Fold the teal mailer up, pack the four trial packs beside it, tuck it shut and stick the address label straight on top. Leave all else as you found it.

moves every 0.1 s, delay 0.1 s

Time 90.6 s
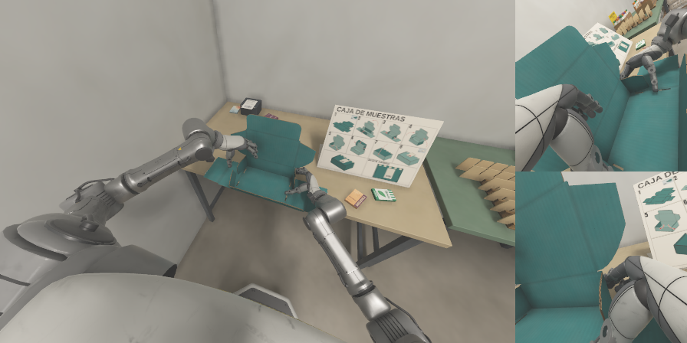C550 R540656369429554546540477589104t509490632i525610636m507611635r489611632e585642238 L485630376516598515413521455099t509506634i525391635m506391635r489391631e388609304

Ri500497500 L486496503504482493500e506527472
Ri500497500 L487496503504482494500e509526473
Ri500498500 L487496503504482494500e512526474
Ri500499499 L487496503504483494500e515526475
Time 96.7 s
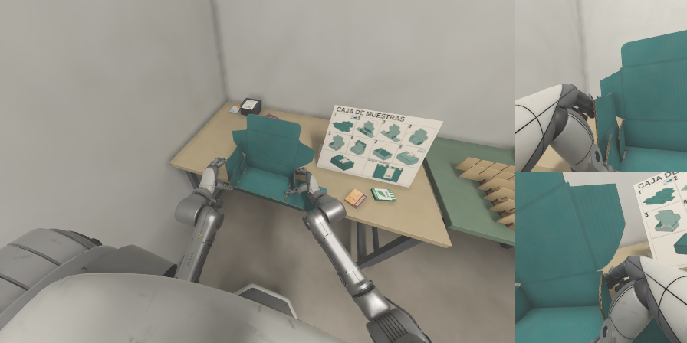C550 R540656369429554546540477589102t509492633i525609636m507611635r489611632e585642238 L474639366550565557518557420100t509507634i525391635m506392635r489391631e439646235

L515497515499507504500e474501530
L512497509500509507500e462498528
L510498503502511510500t500498500e455493526
L509499500502513512500e455490526
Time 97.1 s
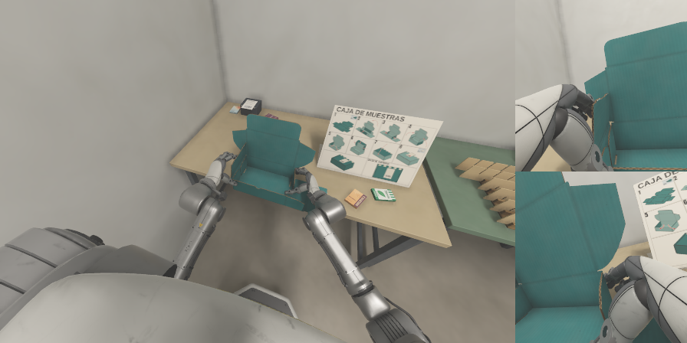C550 R540656369429554546540477589103t509492633i525610636m507611635r489611632e585642238 L479638369550570551502558419100t509508633i525391635m506392635r489391631e424645246

L510499500500513513500t500497500e459488530
Ri500497501 L511500501498512514500
L510501501497511514500t500498501
L510502501496510515500i502500500
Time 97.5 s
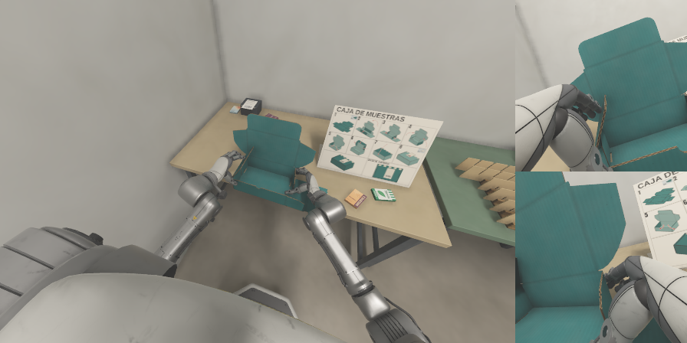C550 R540656369430554546541477588103t509492633i524611635m507611635r489611632e585642238 L483639369543580542477554419099t509507633i524392635m506392635r489391631e409640259

L510503501494510516500
L510504501493508516500
L509505501493506516500
L508506502491505515500
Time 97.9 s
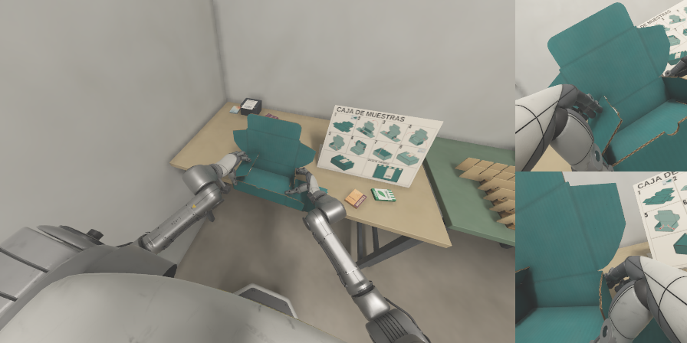C550 R540656369430554546541477588103t509492633i524611635m507611635r489611632e585642238 L486641369527591530457540419098t509506634i525392635m506392635r489391631e402634276

L507506503489504513500i501499500
Ri501496501 L504504502492503508500
hold
Lm501500500
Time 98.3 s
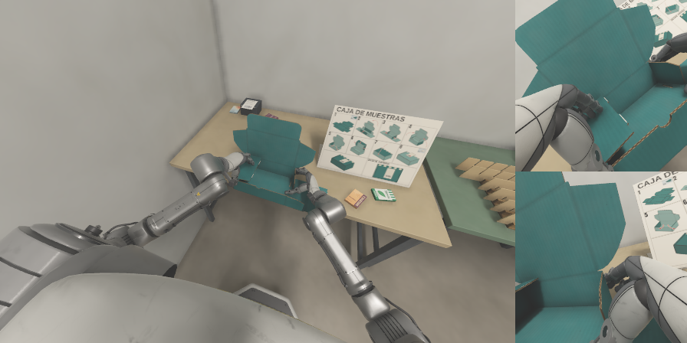C550 R540656369429554546541477588102t509492633i525610636m507611635r489611632e584642238 L487643369516597520450526418099t509506634i526391635m506391635r489391631e401630286

Ri501498500
L501501500
L501500500499500502500t500499500
Ri501500500 L501497501494502506500i499500500
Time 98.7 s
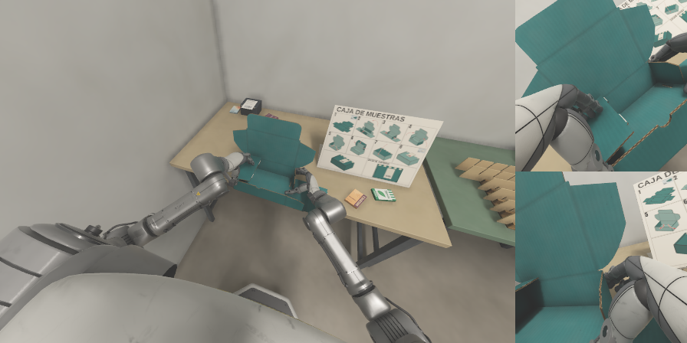C550 R540656369429554546540477589101t509492633i525609635m507611635r489611632e585642238 L487643369516597520450525417099t509506634i526391635m506391635r489391631e402630287

L502493502488503509500
L502491503485503512500i499501500m501501501
Ri500500501 L501491503485504512500t500499500i500501500
L499492503488508510500
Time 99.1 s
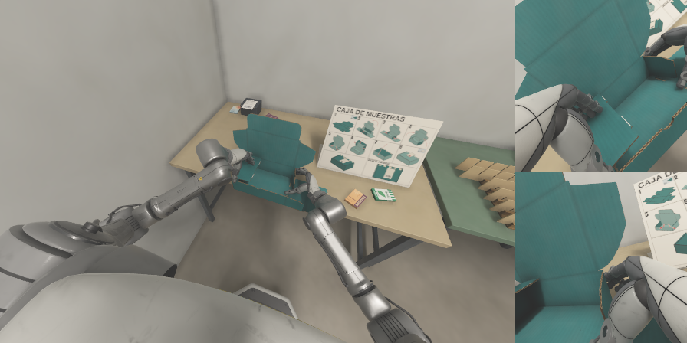C550 R540656369429554546540477589102t509492633i525610635m507611635r489611632e585642238 L487640370502600502444502417098t509505634i525392635m507390635r489391631e403622303

L497495502491512508500t500501500
L496498503495515505500
L495500504497517503500t500499500i500502500m500502500r500502500
L496501504498518501500t500499500i500501500m499500500
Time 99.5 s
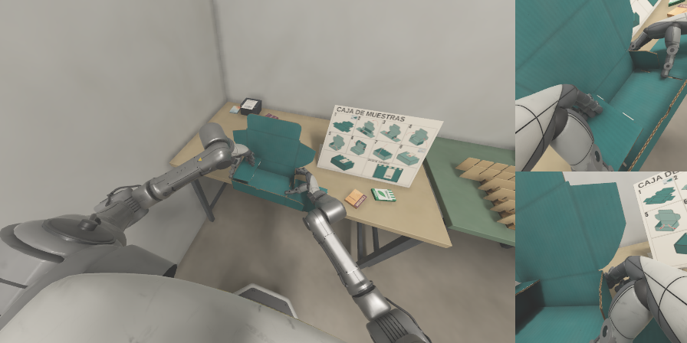C550 R540656369429554546540477589103t509492633i525611635m507611635r489611632e585642238 L484638371492600494428491431099t509506634i525392635m507390635r489391631e401614311

L497501505498519500500t500492501i500505501m500502500r500504500
L498501505499519500500t500479502i499512502m500507501
L498502505500519500500t501474502i499514502m501508501r500504500
L498503504500518500500t501466498i499519501m501511501
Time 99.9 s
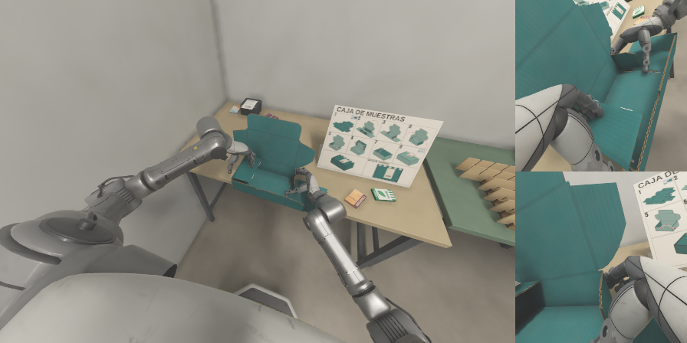C550 R540656369429554546540477589103t509492633i525611635m507611635r489611632e585642238 L483639373491599496412490453073t512488636i524404637m506395636r489395631e398608315

L498503504499518499500t500473496i499515499m501511500r500504500
Ri500497501 L499503503499519499500t500479493i500514497m501515498
L500503503500519499500t497519499i501496498m500512499r500513500
L501503502500518498500t495528501i501488499m500506500r500508500
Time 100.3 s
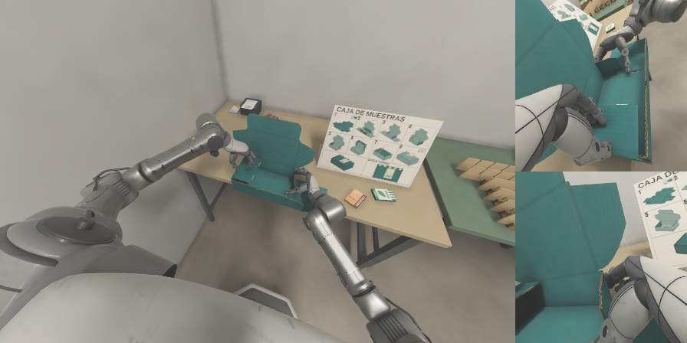C550 R540656369429554546540477589103t509492633i525612635m507611635r489611632e585642238 L483640375492600499402491480034t516465632i524420635m506410634r489401631e397603318

L500503502500518498500t497517502i501497500m500512500r500515500
L501503502500518498500t499505500i501499500m500507500r500506500
Ri500496501 L501504502500518498500t500502500i501499500m501502501r500501500
L501506503499518498500t499507500i501492500m501493501r500493500
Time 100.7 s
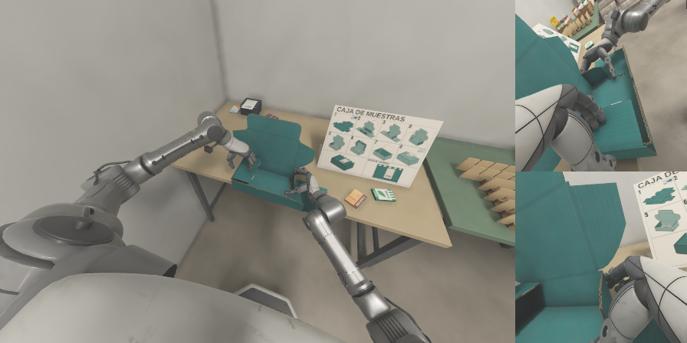C550 R540656369429554546540477589103t509492633i525611635m507611635r489611632e585642238 L483641376495600501400495506053t513485634i525413635m506419634r489413631e398601321

L502508503499519498500t500501500i500497500m501496501r500499500
L503509502499519497500t500502500i500498500m500491502r500499500
L504509502499517497500t500499500i499502500m500493502r500501500
L502513502499510499500m500492502
